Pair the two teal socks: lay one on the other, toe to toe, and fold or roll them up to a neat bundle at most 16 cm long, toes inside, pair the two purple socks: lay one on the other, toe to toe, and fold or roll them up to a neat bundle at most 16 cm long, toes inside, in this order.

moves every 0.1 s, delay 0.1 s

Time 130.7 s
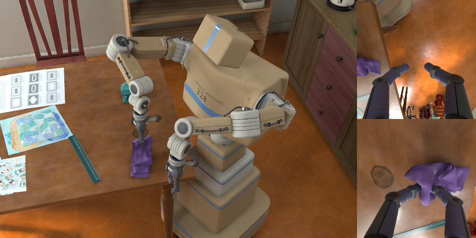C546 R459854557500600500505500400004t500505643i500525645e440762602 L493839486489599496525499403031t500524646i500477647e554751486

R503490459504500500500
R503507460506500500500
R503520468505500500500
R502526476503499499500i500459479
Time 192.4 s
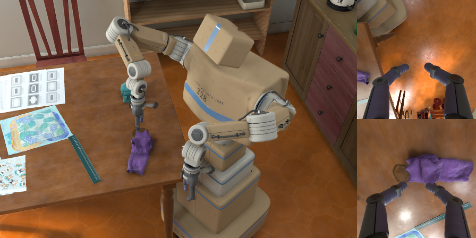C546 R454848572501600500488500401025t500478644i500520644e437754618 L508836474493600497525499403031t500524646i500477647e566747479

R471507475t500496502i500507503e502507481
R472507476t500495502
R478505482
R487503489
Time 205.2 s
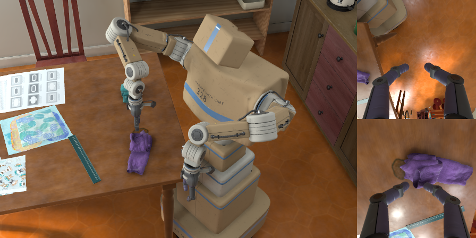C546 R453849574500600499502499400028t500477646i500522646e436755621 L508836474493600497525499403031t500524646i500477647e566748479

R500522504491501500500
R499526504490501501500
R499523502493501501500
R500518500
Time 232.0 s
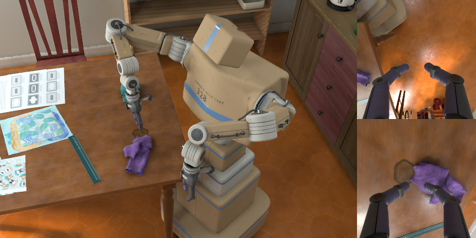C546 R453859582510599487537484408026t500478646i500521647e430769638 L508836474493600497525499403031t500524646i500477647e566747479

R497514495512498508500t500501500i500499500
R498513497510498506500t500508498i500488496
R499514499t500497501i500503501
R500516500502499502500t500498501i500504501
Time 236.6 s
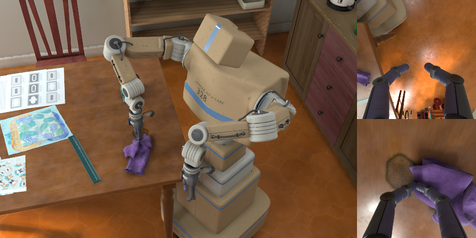C546 R452873578501600501540500408000t500493647i500505647e431775617 L508836474493600497525499403031t500524646i500477647e566747479

Rt500505498i500497499
Rt500518491i500478488
Rt500528482i500464474
R501501501t500533477i500457465
R500500503
R498499505500499500500
R497499508500498500500
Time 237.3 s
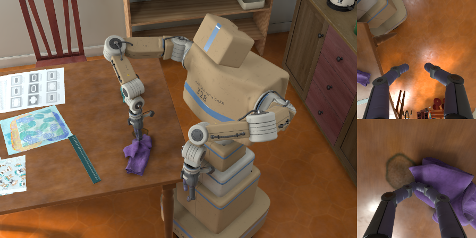C546 R452873578501600501540500408000t500495646i500504646e430775618 L508836474493600497525499403031t500524646i500477647e566747479

R495500511500497500500
R493500512500496500500
R491500514500495500500
R489500516500495500500
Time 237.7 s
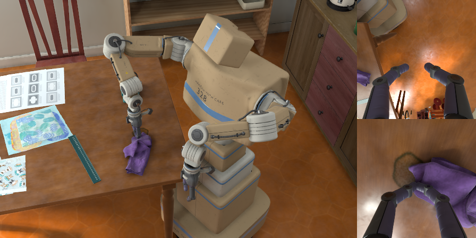C546 R449873582501600501545500410000t500495646i500504646e429775624 L508836474493600497525499403031t500524646i500477647e566747479

R487500517500494500500
R485500518500494500500
R483500518500494500500
R481500518500493500500
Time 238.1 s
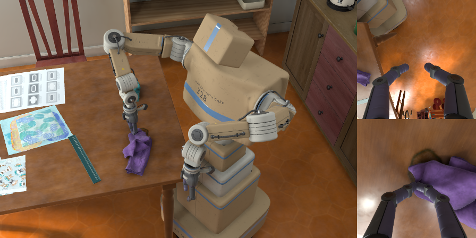C546 R443873589501600500552500414000t500495646i500504646e428775633 L508836474493600497525499403031t500524646i500477647e566747479

R480500518501493500500
R479500517501493501500
R479500516500493501500
R478500516500493500500
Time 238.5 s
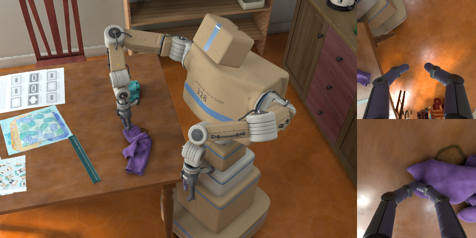C546 R435873595501600501560500420000t500495646i500504646e429776641 L508836474493600497525499403031t500524646i500477647e566747479

R478500515500494500500
R479500513500494501500
R480500511500495501500
R483500509501495500500
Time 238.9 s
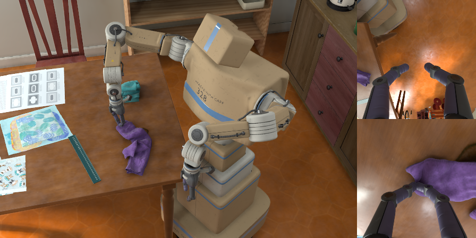C546 R426873600501600500567500426000t500495646i500504646e429776647 L508836474493600497525499403031t500524646i500477647e566747479

R485500508501496500500
R488500506500497501500
R491500505500498501500
R495500503
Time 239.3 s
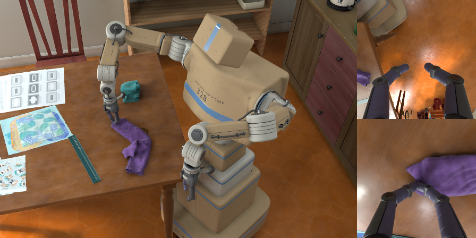C546 R419873603501600501571500429000t500495646i500504646e430777648 L508836474493600497525499403031t500524646i500477647e566747479

R498500502500499500500
hold
hold
R501492501500501500500
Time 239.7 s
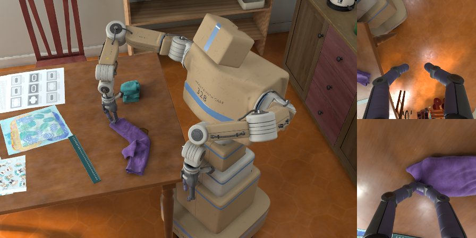C546 R418873603501600501572500430000t500495646i500504646e430777649 L508836474493600497525499403031t500524646i500477647e566747479

R501483500500502500500t500526483i500464474
R502471498500502500500t500506494i500488491
R504464495501503500500t500486499i500513499
R508462485501508501500t500482500i500520501
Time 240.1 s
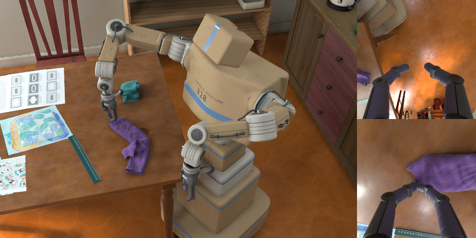C546 R418865603501600500570500428000t500493646i500504645e431773650 L508836475493600497525499403031t500524646i500477647e566747479

R512466475501513501500
R516471466501517500500e500481469
R519475460500520500500e503476461
R521481457500521500500t500499500e505478457
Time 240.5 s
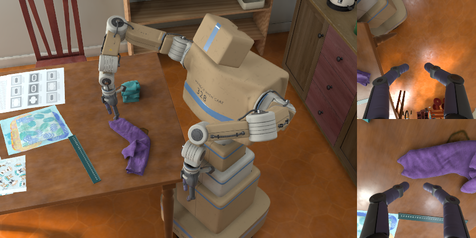C546 R423852592500600501554501416030t500476646i500523647e431764639 L508836474493600497525499403031t500524646i500477647e566747479

R521486455500521500500
R522494453500522500500
R523500451499523500500e508498451
R522506453499523501500e510501453
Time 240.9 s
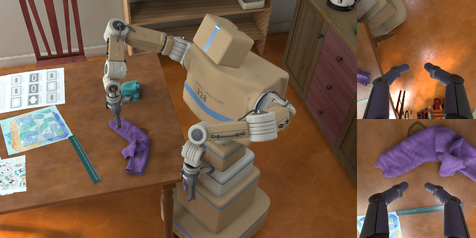C546 R432848573500600502526502403032t500476646i500524647e434760620 L508836474493600497525499403031t500524646i500477647e566747479

R521509457499522501500e511505456
R517508466499518500500e509508466
R511505478499512500500e506507478
R506502490e503504489
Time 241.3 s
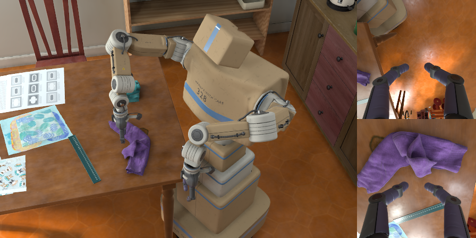C546 R440852557500600502498502400032t500476646i500524647e438762605 L508836474493600497525499403031t500524646i500477647e566747479

hold
R501500501499500500500
hold
R500500501i500499500
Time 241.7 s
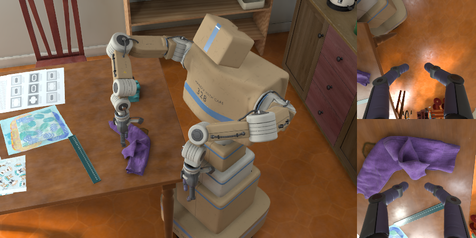C546 R440853555500600501495500400032t500476646i500524647e438762605 L508836474493600497525499403031t500524646i500477647e566747479

R500505501t500506499i500491498
R500512501t500503500i500497500
R500521501t500507498i500489497
R500526500499500500500t500499501i500502501
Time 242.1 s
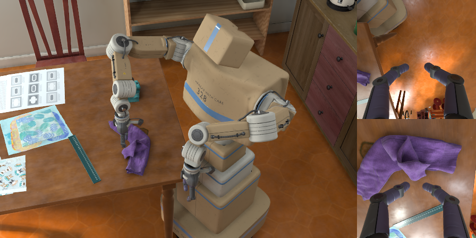C546 R440856555500600501495501400023t500479646i500519646e437766604 L508836474493600497525499403031t500524646i500477647e566747479

R501527500
R501524501t500497501
R501521501
R501518501i500501500
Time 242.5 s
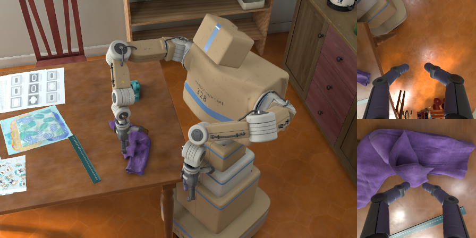C546 R440867555500600500495500400025t500478646i500520647e436773603 L508836474493600497525499403031t500524646i500477647e566747479

R501514500
R501510500
R501505501
hold
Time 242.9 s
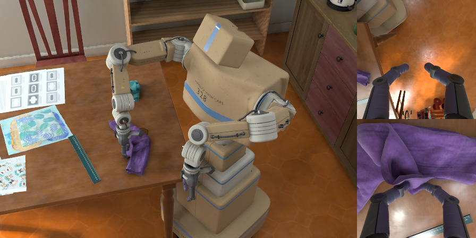C546 R440873554500600500495500400025t500479646i500521647e436776602 L508836474493600497525499403031t500524646i500477647e566747479

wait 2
Rt500499501
hold
Rt500503501i500495500
R501501501t500504501
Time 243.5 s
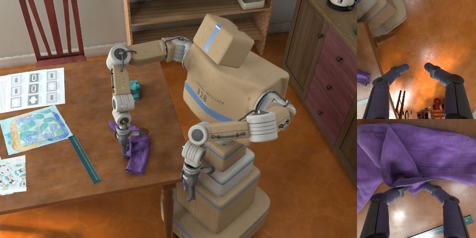C546 R440873555500600500495500400024t500479646i500520647e436776601 L508836474493600497525499403031t500524646i500477647e566747479

Ri500495500
Rt500499500i500495500
Ri500495500
R501501500i500495500
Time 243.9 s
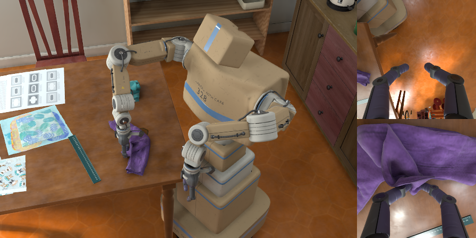C546 R440873554500600500495500400017t500481646i500514647e436776601 L508836474493600497525499403031t500524646i500477647e566747479

R501500501i500494500
Ri500494500
Ri500494500
R501501501i500494500
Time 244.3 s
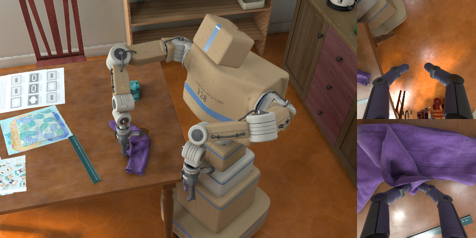C546 R440873554500600500495500400011t500480646i500508647e436776602 L508836474493600497525499403031t500524646i500477647e566747479

Ri500494499
Ri500494499
Rt500506498i500490495
Rt500519493i500475484
